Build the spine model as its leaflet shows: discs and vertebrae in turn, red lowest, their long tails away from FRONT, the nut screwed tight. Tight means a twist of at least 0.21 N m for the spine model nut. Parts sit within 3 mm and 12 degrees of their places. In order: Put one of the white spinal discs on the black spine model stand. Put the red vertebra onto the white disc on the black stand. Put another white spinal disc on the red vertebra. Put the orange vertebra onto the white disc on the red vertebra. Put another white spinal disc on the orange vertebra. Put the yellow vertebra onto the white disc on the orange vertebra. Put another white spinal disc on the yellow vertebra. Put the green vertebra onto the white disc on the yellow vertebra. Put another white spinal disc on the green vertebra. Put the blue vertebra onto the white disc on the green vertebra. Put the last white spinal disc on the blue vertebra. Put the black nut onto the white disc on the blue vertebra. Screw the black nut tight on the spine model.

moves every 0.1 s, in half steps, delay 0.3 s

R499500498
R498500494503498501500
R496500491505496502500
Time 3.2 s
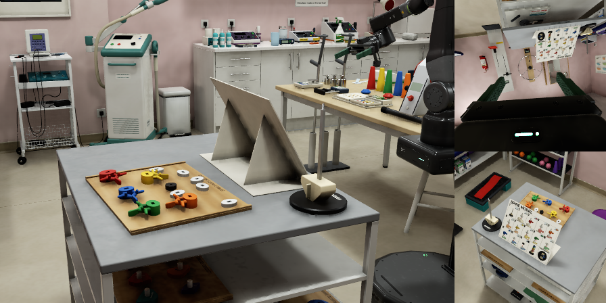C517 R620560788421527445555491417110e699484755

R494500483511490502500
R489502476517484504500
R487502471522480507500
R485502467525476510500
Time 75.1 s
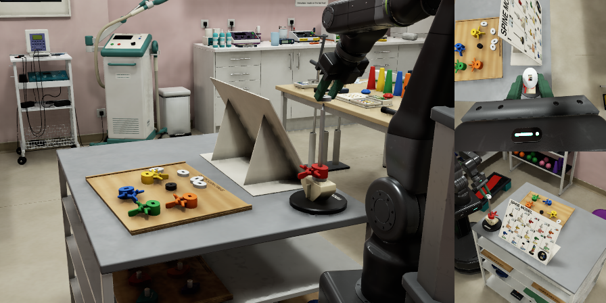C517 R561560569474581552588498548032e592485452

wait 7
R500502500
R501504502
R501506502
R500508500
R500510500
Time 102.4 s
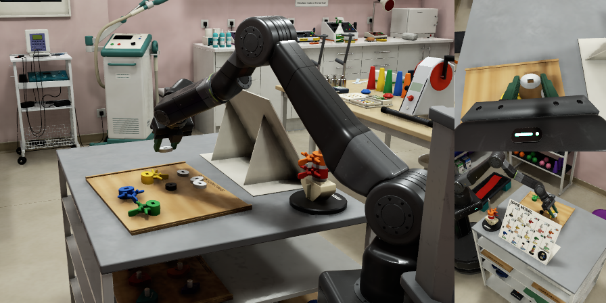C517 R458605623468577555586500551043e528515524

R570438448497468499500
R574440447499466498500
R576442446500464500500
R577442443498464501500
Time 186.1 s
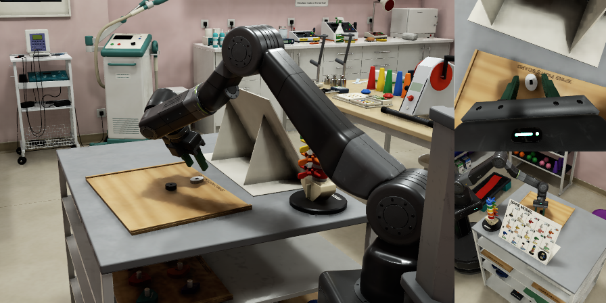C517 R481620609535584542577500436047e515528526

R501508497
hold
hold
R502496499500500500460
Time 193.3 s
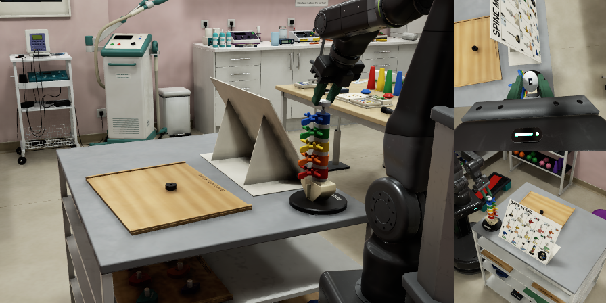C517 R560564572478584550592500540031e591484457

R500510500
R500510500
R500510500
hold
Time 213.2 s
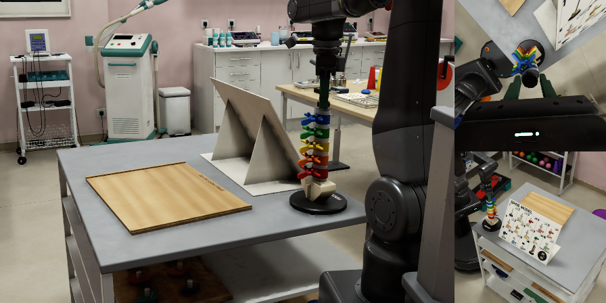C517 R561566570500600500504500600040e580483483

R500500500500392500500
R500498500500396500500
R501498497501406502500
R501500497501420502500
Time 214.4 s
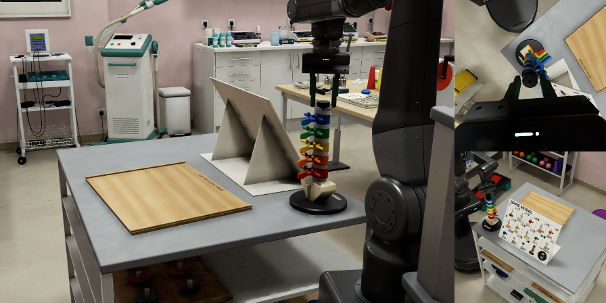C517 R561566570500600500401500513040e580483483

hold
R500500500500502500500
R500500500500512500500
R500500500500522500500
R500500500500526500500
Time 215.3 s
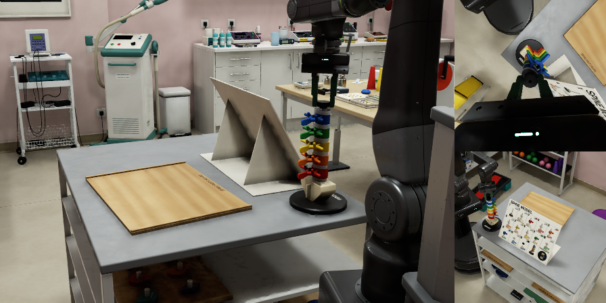C517 R561566570500600500404500529031e580483483

R500500500500590500500
R500500500501604502500
R500500500501606502500
R500500500500606500500
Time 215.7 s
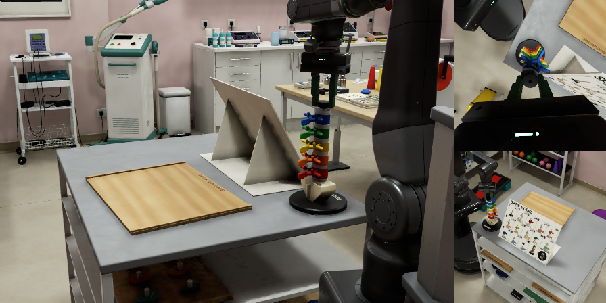C517 R561566570500600500423500563031e580483483

R500500500500606500500
R500500500501608502500
R500500500500602500500
R500500500500576500500
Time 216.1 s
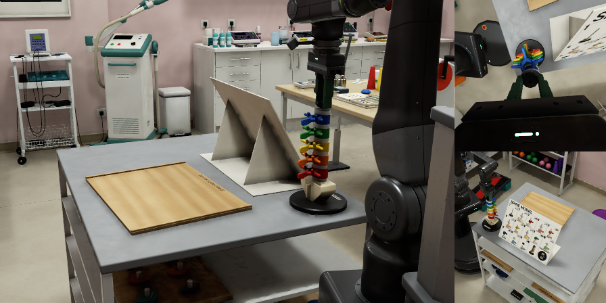C517 R561566570500600500493500600031e580483483

R500500500500550500500
R500500500500538500500
R500500500500536500500
R500500500500534500500
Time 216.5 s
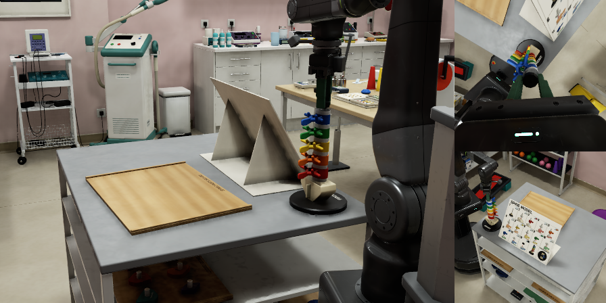C517 R561566570500600500556500583031e580483483

R500500500502540499500
R500500500500566500500
R500500500500592500500
R500500500502604499500
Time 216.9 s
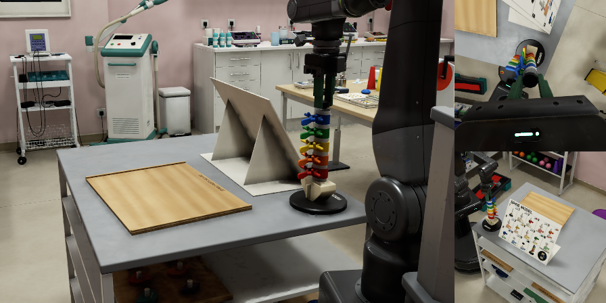C517 R561566570500600500576500564031e580483483

R500500500500606500500
R500500500500606500500
R500500500502602499500
R500500500502576499500
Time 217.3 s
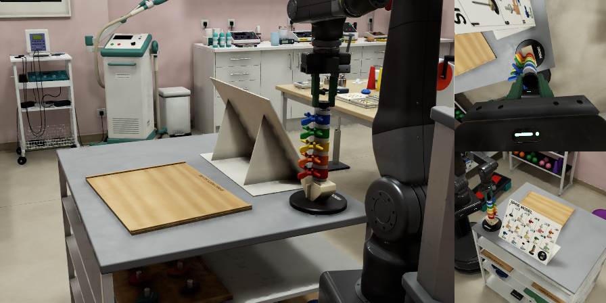C517 R561566570500600500600500500031e580483483

R500498500500550500500
R500498500500538500500
R500498500500536500500
R500498500500534500500
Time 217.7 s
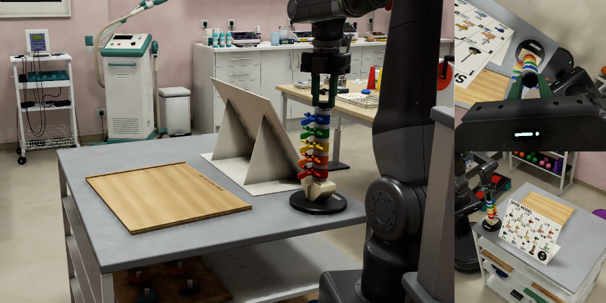C517 R561566570500600500579500439031e580483483

R500498500500540500500
R500498500500566500500
R500498500500592500500
R500498500500604500500
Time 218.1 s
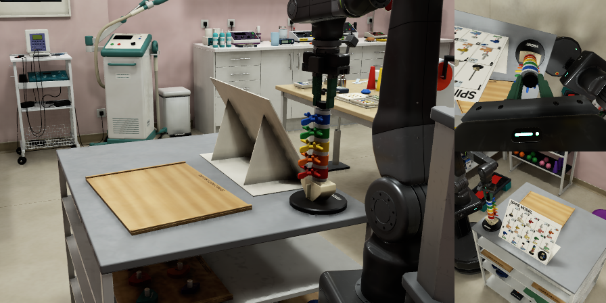C517 R561566570500600500559500419031e580483483

R500498500500606500500
R500498500500606500500
R500498500500604500500
R500498500500596500500
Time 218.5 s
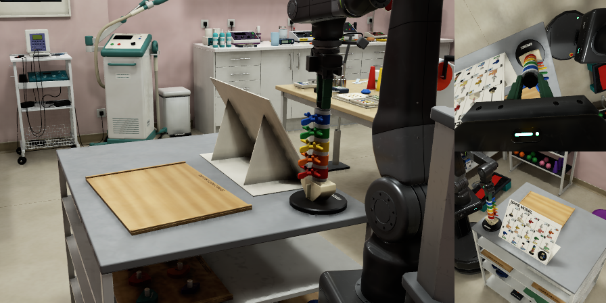C517 R561566570500600500493500400031e580483483

R500498500500580500515
R500498500500546500509
R500498500500516500500
hold
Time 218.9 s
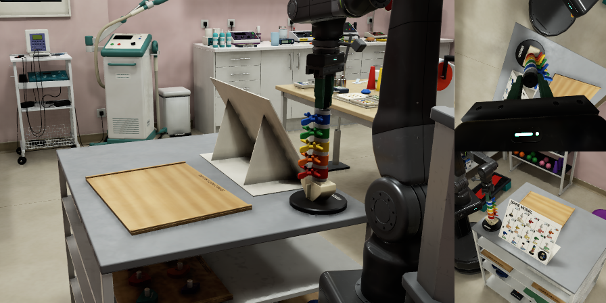C517 R561566570500600500427500432031e580483483

hold
R501500497
hold
hold
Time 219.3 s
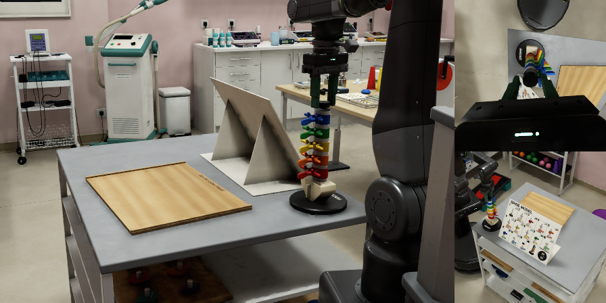C517 R561566570500600500418500443040e580483483

hold
R500500500500466500500
R500500500500432500500
R501500497500414500500
R501498497500404500500
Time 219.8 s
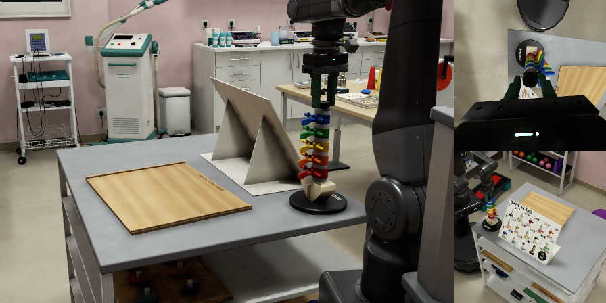C517 R561566570500600500425500434040e580483483

R502498499500400500500
R500500500500398500500
R500500500500398500500
R501500497500398500500
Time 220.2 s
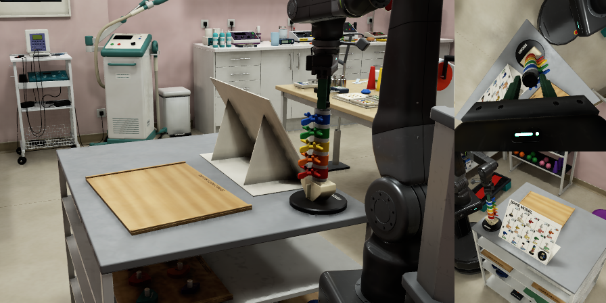C517 R561566570500600500486500401040e580483483

R501498497500398500500
R500498500500398500500
R500500500500398500500
R502500499500398500500
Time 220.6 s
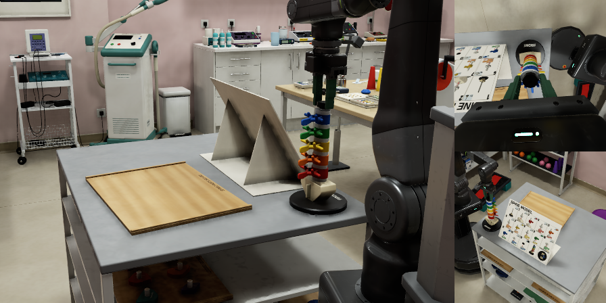C517 R561566570500600500560500420040e580483483

R501498497500400500500
R499498498500400500500
R499500498500398500500
R502500499500402500500
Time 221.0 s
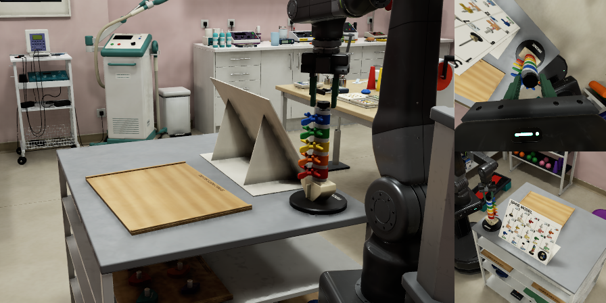C517 R561566570500600500599500485040e580483483

R502500499500428500500
R500500500500454500500
R500500500500464500500
R501498497500466500500
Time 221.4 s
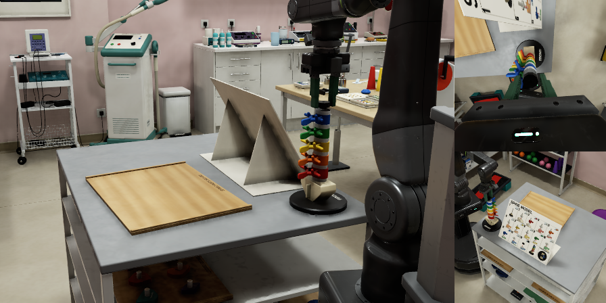C517 R561566570500600500586500551040e580483483

R501498497500466500500
R502500499500462500500
R500500500500438500500
R500498500500412500500
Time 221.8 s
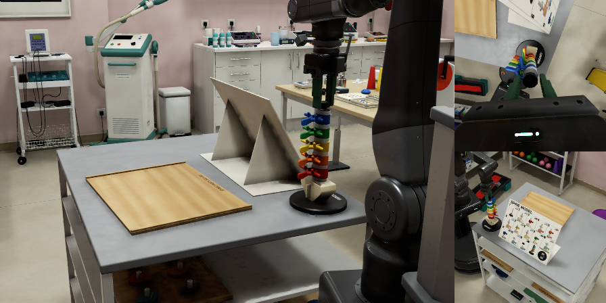C517 R561566570500600500569500573040e580483483

R499498498502402499500
R501500497502404499500
R502500499500426500500
R502500499500452500500
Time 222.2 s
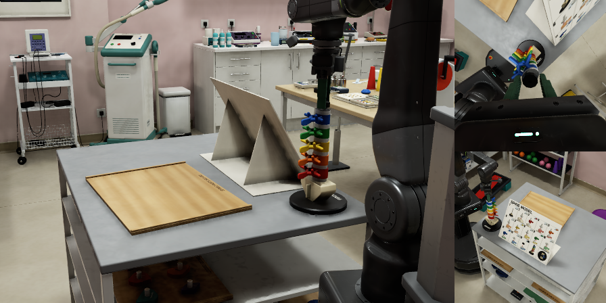C517 R561566570500600500515500599040e580483483

R500500500500464500500
R499498498500468500500
R499498498500468500500
R502498499500462500500
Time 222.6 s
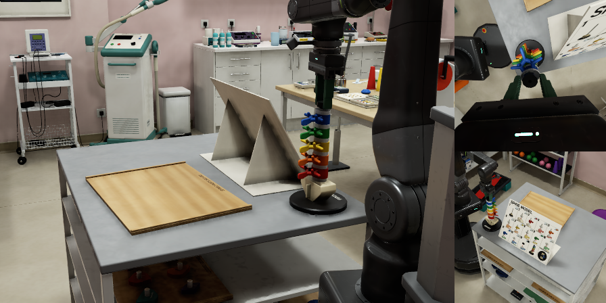C517 R561566570500600500471500596040e580483483

R502500499500438500500
R502500499500416500500
R499500498500430500500
R500500500502454499500
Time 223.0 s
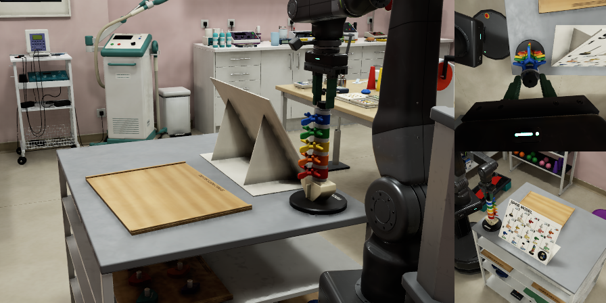C517 R561566570500600500440500580040e580483483

R500500500502464499500
R501498497500466500500
R501498497500468500500
R502498499500464500500
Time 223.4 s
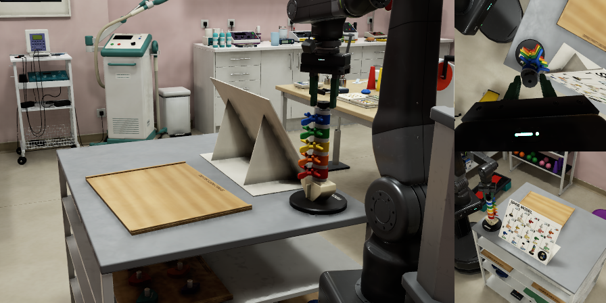C517 R561566570500600500412500548040e580483483

R500500500500448500500
R500500500500438500500
R501500497500458500500
hold
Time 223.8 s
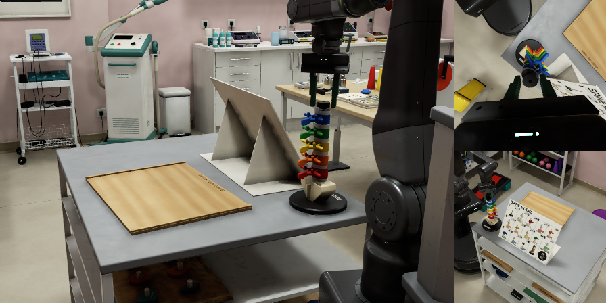C517 R561566570500600500402500518040e580483483

hold
R500498500500500500460
hold
hold
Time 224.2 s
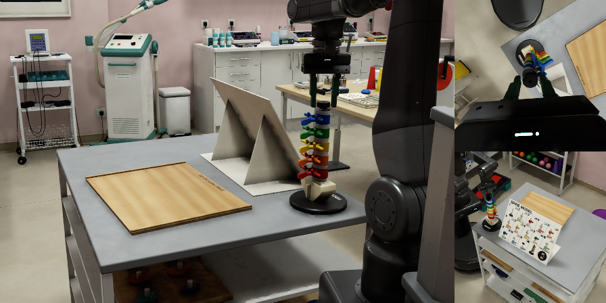C517 R561566570500600500400500499040e580483483

hold
hold
hold
R499500498500506500500
R499500498500534500500
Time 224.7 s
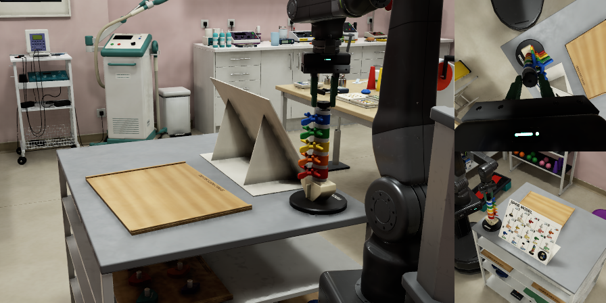C517 R561566570500600500400500499030e580483483

R499500498500564500500
R499500498500584500500
R499500498500596500500
R499500498500602500500
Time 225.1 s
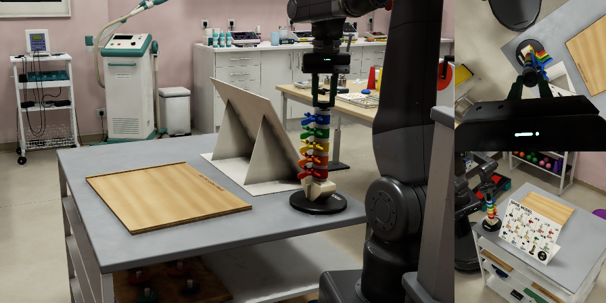C517 R561566570500600500401500517030e580483483

R499500498500602500500
R499500498500602500500
R499500498500602500500
R499500498500602500500
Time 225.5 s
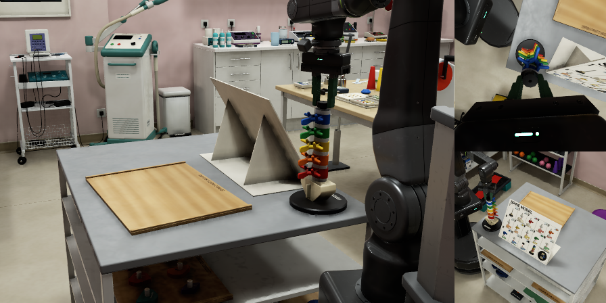C517 R561566570500600500439500579030e580483483

R500500500501602502500
R500500500501602502500
R500500500500602500500
R500500500500602500500
